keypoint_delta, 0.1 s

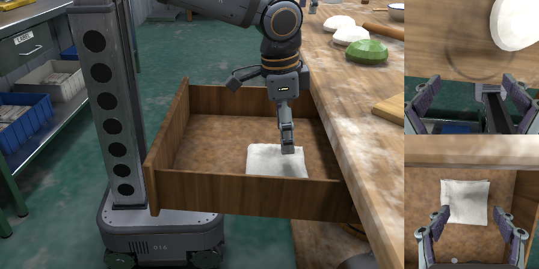R 158 339 518, 17 98 -2, -12 1 -99, 80. L 356 225 1128, 0 100 0, 1 0 -100, 106. Camera 1079, -1 54 84, 100 3 0

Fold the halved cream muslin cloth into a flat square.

R497490502499501502498500493 L499500500501500500501500500
